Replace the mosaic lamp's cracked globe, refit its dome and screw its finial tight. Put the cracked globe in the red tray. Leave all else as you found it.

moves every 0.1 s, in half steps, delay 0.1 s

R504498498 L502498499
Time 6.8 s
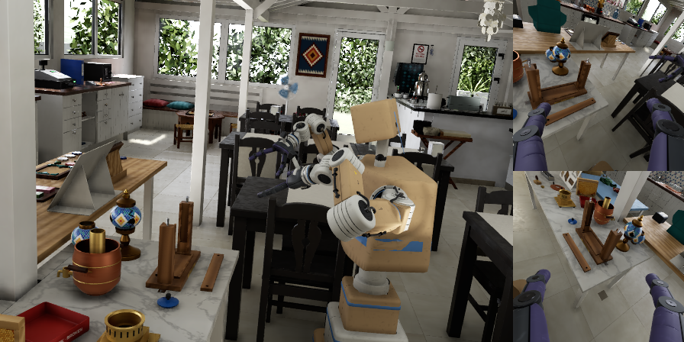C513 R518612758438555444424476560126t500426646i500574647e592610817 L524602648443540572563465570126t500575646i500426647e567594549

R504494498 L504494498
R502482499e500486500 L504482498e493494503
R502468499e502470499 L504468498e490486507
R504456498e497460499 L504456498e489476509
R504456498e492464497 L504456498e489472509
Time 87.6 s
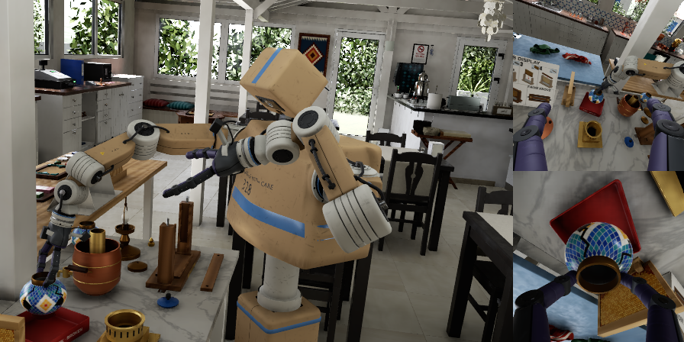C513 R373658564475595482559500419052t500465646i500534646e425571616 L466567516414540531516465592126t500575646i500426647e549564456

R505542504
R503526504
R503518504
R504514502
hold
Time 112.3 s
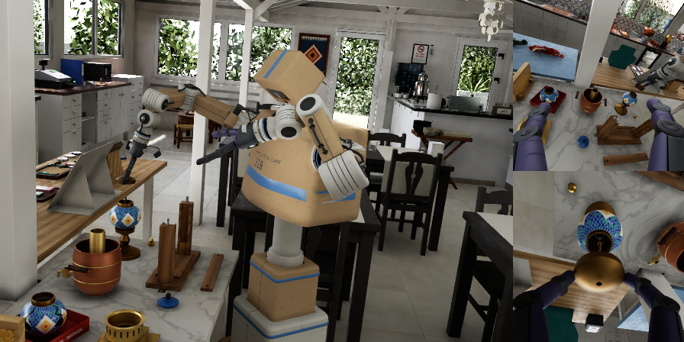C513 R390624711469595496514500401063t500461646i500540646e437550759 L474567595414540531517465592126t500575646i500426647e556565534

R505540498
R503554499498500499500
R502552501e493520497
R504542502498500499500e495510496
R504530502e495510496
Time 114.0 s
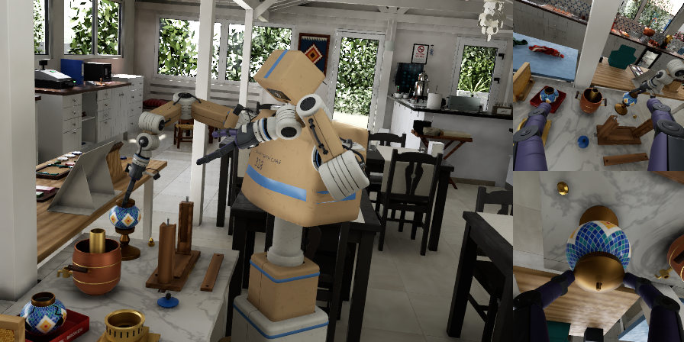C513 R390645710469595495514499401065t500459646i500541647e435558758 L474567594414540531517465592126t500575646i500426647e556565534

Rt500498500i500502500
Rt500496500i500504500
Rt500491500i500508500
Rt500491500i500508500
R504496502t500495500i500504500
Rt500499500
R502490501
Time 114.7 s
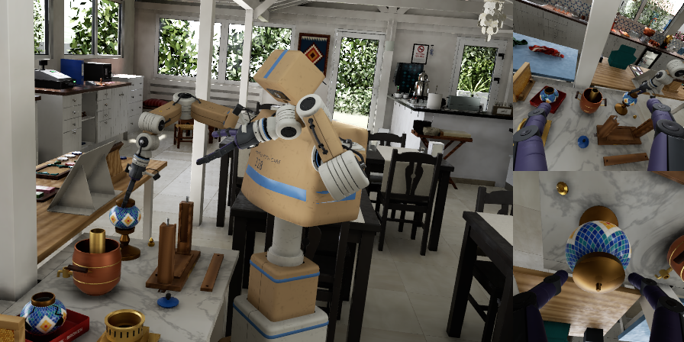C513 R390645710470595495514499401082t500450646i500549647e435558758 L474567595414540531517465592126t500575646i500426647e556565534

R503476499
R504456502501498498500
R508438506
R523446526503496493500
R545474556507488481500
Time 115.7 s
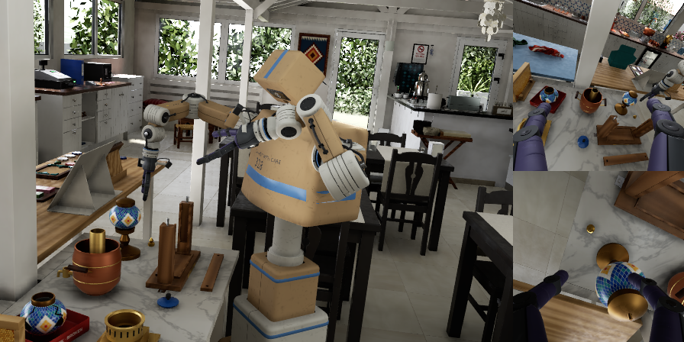C513 R404645729491600498528500404081t500451646i500549647e442559770 L474567595414540531517465592126t500575646i500426647e556565534

R530598536503494488500
R522602528502496492500e491550496
R516604518502496496500e490556489 Le497502501
R511592510501498498500e490550484
R505570503e489530482
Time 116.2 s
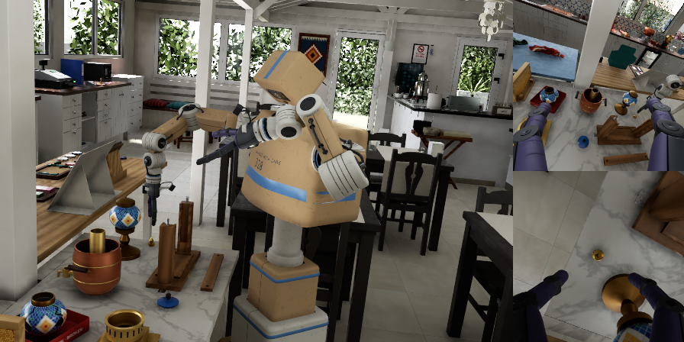C513 R410672737500600501533500406081t500451646i500549647e441570770 L474567595414540531517465592126t500575646i500426647e556565534

R503540499
R503516499
hold
hold
hold
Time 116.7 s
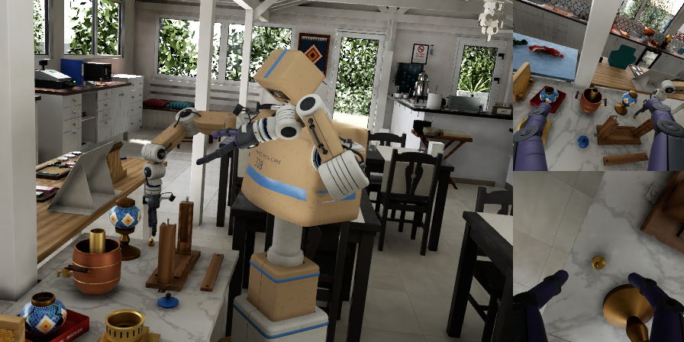C513 R410680737500600500533500406081t500451646i500549647e439575767 L474567595414540531517465592126t500575646i500426647e556565534

hold
R501496498
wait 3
R500518500t500512500i500488500
R500538500
R501548498t500510500i500488500
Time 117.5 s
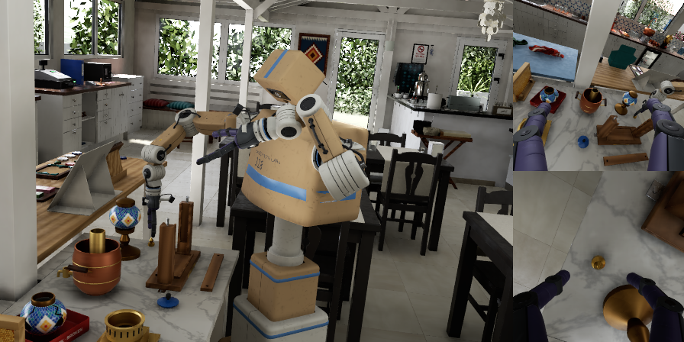C513 R410683737500600500533500405070t500456646i500543647e439576766 L474567595414540531517465592126t500575646i500426647e556565534

R503544499t500511500i500488500
R503536499t500511500i500489500
R502524501t500502499i500496499
R502516501t500506499i500489498
R503514499t500502500i500497500
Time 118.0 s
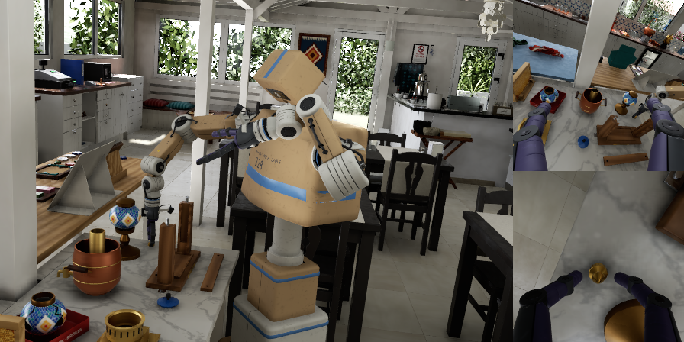C513 R410693737500600500533500405044t500469646i500529646e437581762 L474567595414540531517465592126t500575646i500426647e556565534

Rt500507500i500492499
R503500499t500501501i500502501
hold
Ri500503501
Rt500505500i500496500
hold
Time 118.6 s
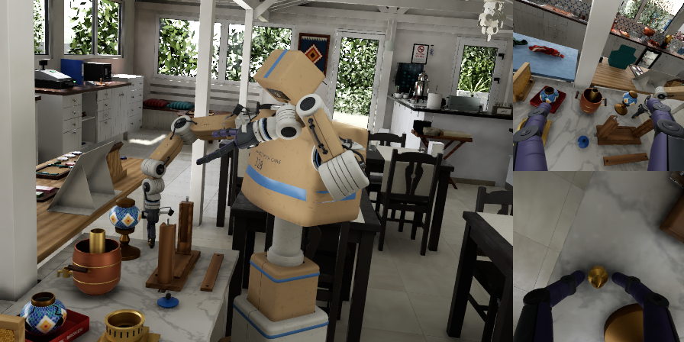C513 R410695737500600500533500405036t500473646i500526647e436583761 L474567595414540531517465592126t500575646i500426647e556565534

Rt500505500i500495500
Rt500505500i500495500
Rt500505500i500495500
Rt500505500i500495500
Rt500504498i500495498
Rt500512495i500483493
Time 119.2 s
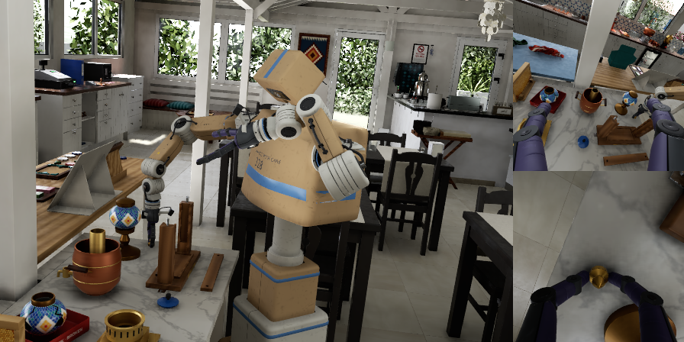C513 R410695737500600500533500405022t500481647i500520647e436583761 L474567595414540531517465592126t500575646i500426647e556565534

Rt500519491i500472487
Rt500521491i500469485
R502494501t500521491
R502486501
R503478499
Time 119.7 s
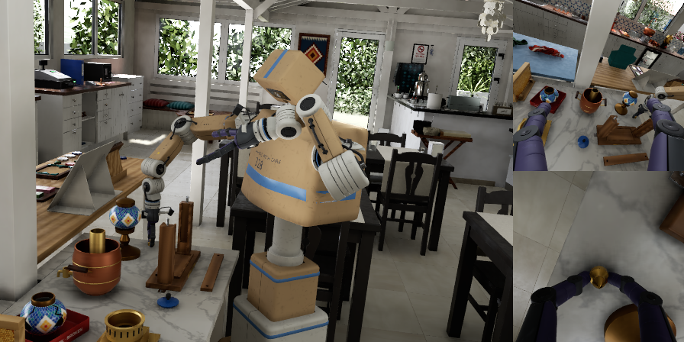C513 R410695737500600500533500405019t500483645i500518646e436583761 L474567595414540531517465592126t500575646i500426647e556565534

R503470499
R502464501
R500454500
R503444499
R503436499
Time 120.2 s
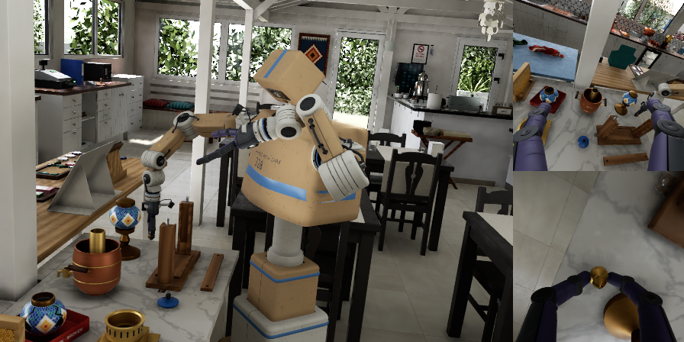C513 R410686737500600500533500406019t500483645i500518646e438579765 L474567595414540531517465592126t500575646i500426647e556565534

R502430501
R503428499500494500500
R503428499500482500500
R503426499501452498500e508468511
R503426499501422498500
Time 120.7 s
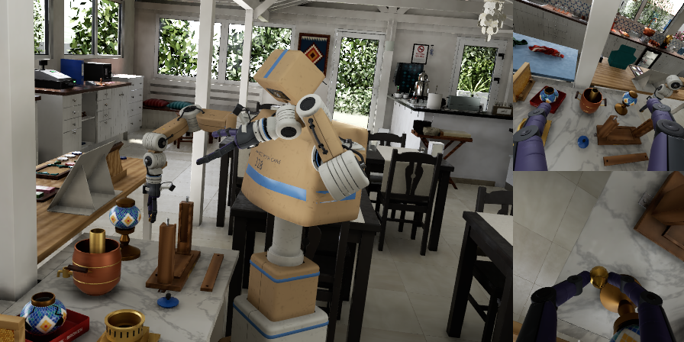C513 R410668737499600500542500409019t500483645i500518646e442572771 L474567595414540531517465592126t500575646i500426647e556565534

R503428499501408498500
R502428501501404498500
R503426499501402498500
R501426498500404500500
R500428496502404501500
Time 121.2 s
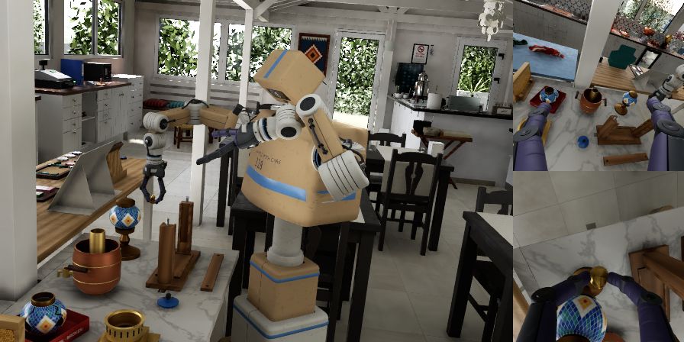C513 R410649737500600499596500471019t500483645i500518646e444565774 L474567595414540531517465592126t500575646i500426647e556565534

R497428492502402501500
R491430482500404500500
R485434475501404498500
R476446467503406499500e479442450
R469458457502406501500e476448443
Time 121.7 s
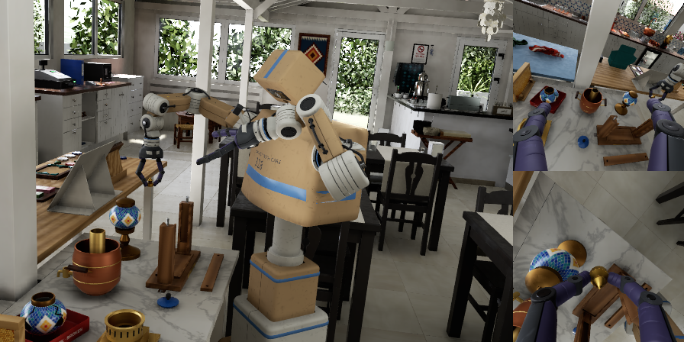C513 R407631733501600500583500556019t500483645i500518646e443554770 L474567595414540531517465592126t500575646i500426647e556565534

R464470450500404500500
R462482445500404500500
R460492444500404500500
R461496447499404502500
R466498454497404501500
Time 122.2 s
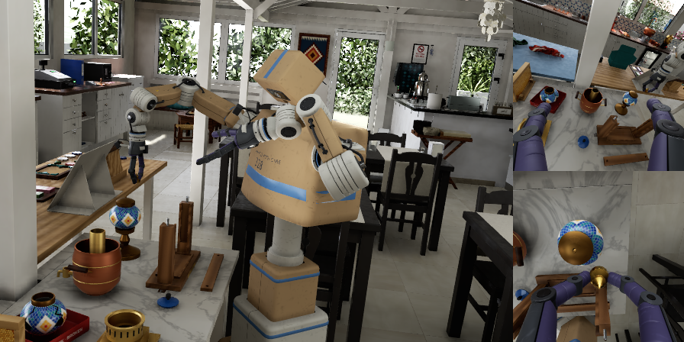C513 R396627719501600501509499600019t500483645i500518646e437544753 L474567595414540531517465592126t500575646i500426647e556565534

R474498461497408501500
R479498470499422502500e492486450
R487498481499444502500
R494496489499470502500
hold
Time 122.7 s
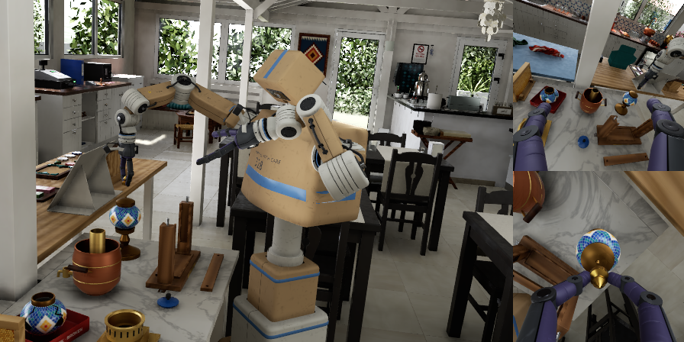C513 R390627710500600500445500583019t500483645i500518646e434541740 L474567594414540531517465592126t500575646i500426647e556565534

hold
hold
hold
hold
R505498503
hold
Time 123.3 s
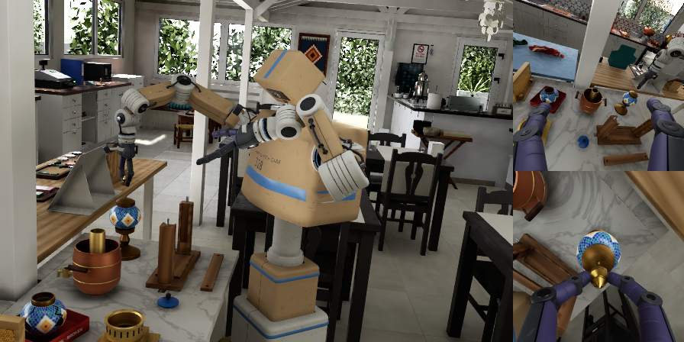C513 R390627710500600500444500583019t500483645i500518646e434541740 L474567594414540531517465592126t500575646i500426647e556565534

R504496502
hold
hold
R505520503
R508540502e487536505
R505544503498500499500
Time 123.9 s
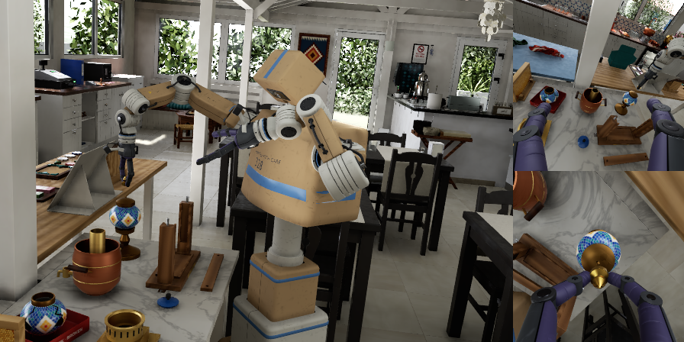C513 R390628711500600500444500583019t500483645i500518646e433541741 L474567594414540531517465592126t500575646i500426647e556565534

R504534502
R504524502
R504518500
hold
R502500501
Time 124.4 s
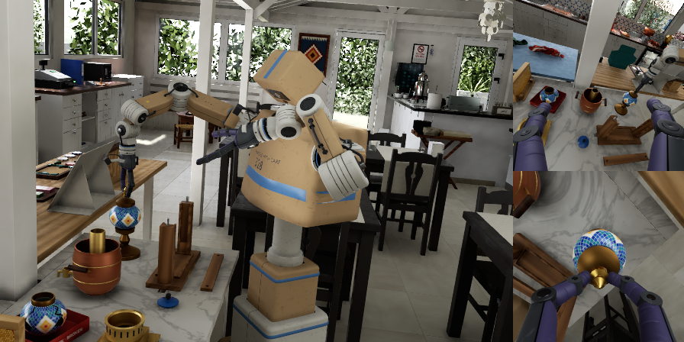C513 R390638711501600499444501583019t500483645i500518646e431548742 L474567595414540531517465592126t500575646i500426647e556565534

hold
hold
R504498502
R504500502
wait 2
R502500501500544500500
R502500501500588500500
R502500501500606500500
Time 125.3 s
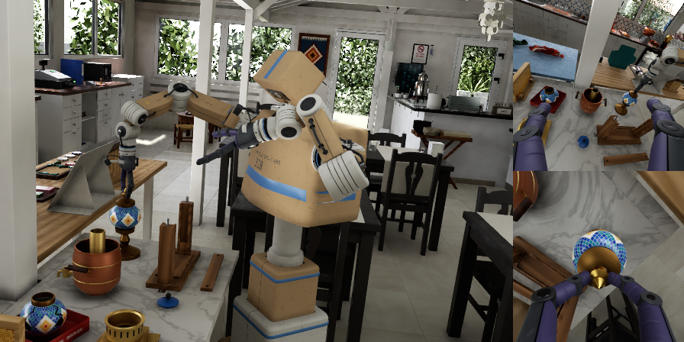C513 R390638711500600500447500585019t500483646i500518646e431549742 L474567594414540531517465592126t500575646i500426647e556565534

R501500503500610500500
R501500503500608500500
R501500503500606500500
R501500503500608500500
R500500504500610500500e496506494
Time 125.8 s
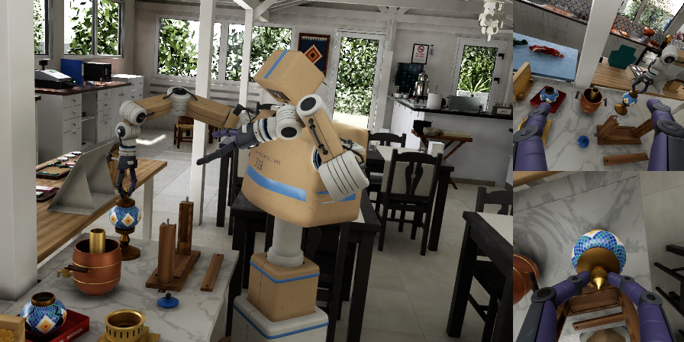C513 R390639710500600500547500588019t500482646i500518646e430553743 L474567594414540531517465592126t500575646i500426647e556565534

R500500504500610500500
R500500504500610500500e499498493
R502500505500608500500
R502500505500608500500e498502495
R501500507500610500500
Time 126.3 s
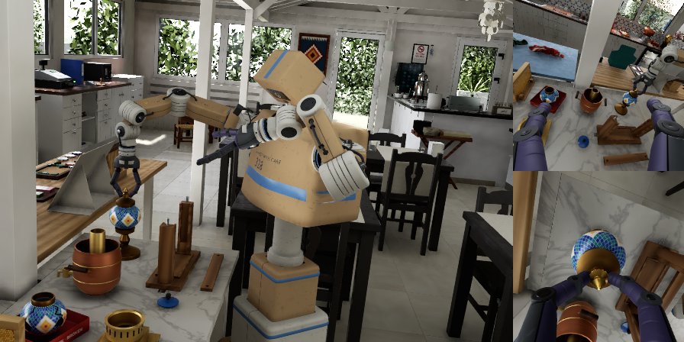C513 R390639710500600500600500509019t500483646i500518646e430554743 L474567594414540531517465592126t500575646i500426647e556565534

R503500508500608500500e498502495
R504500506500608500500e499498493
R504500506500608500500
R504500506500610500500e497500492
R504500506501608498500
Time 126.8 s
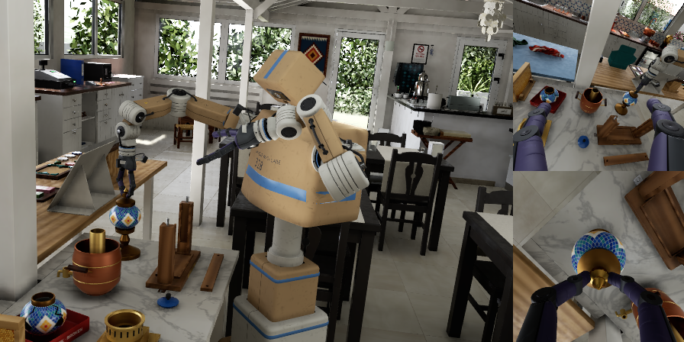C513 R390639711499600500562500422019t500483646i500518646e430554744 L474567594414540531517465592126t500575646i500426647e556565534

R505500504501610498500e498498490
R506500505500610500500
R506500505500610500500e499502497
R506500505500610500500e498502495
R505500503500610500500e497502492
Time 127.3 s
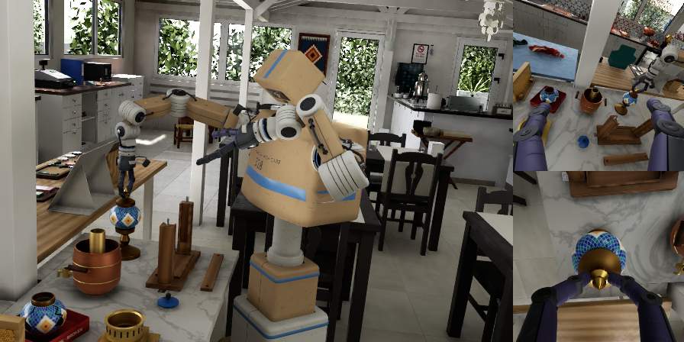C513 R390639711500600500470500405018t500483645i500518646e430554744 L474567594414540531517465592126t500575646i500426647e556565534

R505500503500610500500e497502492
R505500503498608499500
R505500503498608499500e497500492
R505500503501610498500
R506500501501600498500
